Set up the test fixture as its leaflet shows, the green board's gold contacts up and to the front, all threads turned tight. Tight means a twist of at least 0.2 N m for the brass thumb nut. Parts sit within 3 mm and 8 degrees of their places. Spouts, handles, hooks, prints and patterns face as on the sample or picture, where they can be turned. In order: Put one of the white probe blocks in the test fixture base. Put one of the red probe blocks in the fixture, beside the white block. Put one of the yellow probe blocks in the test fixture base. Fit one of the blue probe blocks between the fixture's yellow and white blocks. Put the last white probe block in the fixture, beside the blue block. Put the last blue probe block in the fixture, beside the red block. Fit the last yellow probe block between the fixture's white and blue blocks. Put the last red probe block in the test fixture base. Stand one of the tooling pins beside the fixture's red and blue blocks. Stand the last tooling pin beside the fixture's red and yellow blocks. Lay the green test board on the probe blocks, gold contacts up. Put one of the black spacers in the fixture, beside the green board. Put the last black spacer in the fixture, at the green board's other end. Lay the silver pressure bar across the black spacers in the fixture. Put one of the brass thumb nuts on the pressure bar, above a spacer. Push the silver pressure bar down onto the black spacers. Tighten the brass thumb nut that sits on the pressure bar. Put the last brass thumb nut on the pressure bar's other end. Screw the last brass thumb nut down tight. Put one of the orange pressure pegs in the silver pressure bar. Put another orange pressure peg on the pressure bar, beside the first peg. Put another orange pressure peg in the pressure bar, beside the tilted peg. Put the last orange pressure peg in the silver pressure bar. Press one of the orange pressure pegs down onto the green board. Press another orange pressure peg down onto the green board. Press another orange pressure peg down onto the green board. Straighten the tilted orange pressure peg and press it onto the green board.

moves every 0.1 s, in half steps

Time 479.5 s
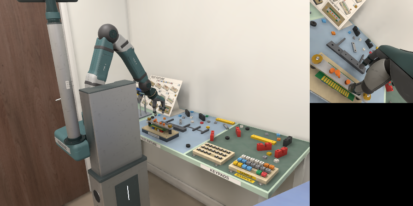C517 R500627603499600500576500565029t515515625i515574626m506544574e444502548

R487510513t500508499i500494499
R487510513502498501500t500510499i500495499
R488510514500498500500t500501499i500495499
R489510512500496500500t501503499i501491499m500500498
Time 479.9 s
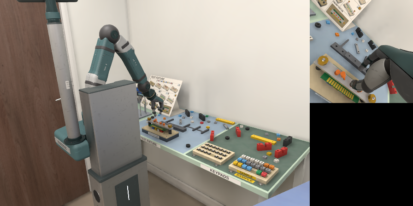C517 R498629606499600501574500567017t515523624i515568625m506544574e445503550

R489510512500496500500t500499500i500501500m500500499
R488510514t500506500i500499500
R489512512502498501500t500503501i499504501m500500501
R491514511500498500500t500502500i500498500
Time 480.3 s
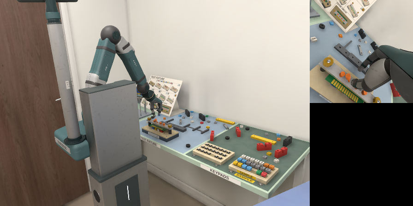C517 R496632608499600501573500569014t515526624i515566625m506544574e446504553

R492514509500496500500t500506499i500493499m500500498
R492516509t500501500i500501500m500500501
R493518507t500499500m500500501
R497518505
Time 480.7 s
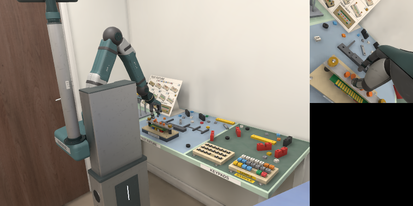C517 R494635610498600501571500570012t515527624i516566625m506544574e447505556

R499518502500500500500
R500520500
R500518500
R500516500
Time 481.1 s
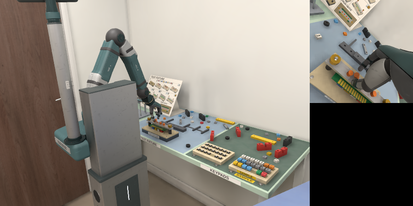C517 R494639610498600501571500570014t515526624i516567625m506544574e450507558

R500510500
hold
hold
Rt500504500i500496500
hold
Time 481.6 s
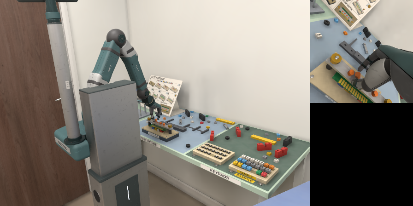C517 R494640610498600501571500570011t515528624i516565625m506544574e451508559

Rt500504500i500496500
Rt500503500i500496500
Rt500503500i500496500
Rt500503500i500496500
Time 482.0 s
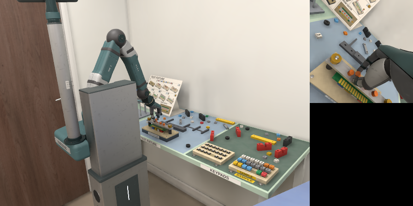C517 R494640610498600501571500570005t516532624i516560625m506544574e451508559

Rt499503500i500496500
Rt499503500i500495500
Rt500502499i500497499m500500499
Rt501504499i501496498m500500497
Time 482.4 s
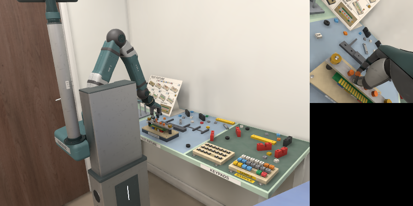C517 R494640610498600501571500570003t515532624i516558626m506544574e451508559

hold
Rt501507499i501494499m500500497
Rm500500497
Rm500500497
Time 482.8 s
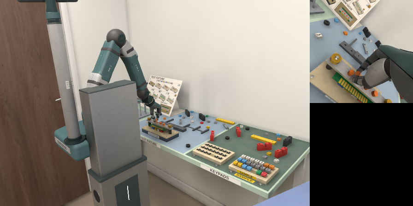C517 R494640610498600501571500570002t515533624i516558626m506544570e451508559

hold
Ri501494498m500500497
hold
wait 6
R501500498
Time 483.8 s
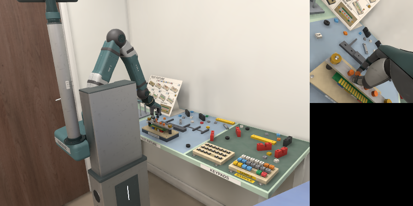C517 R494640610498600501571500570002t516533625i516558626m506544566e451508559

R501498498
R502496497
R505496496500502500500
R506496494
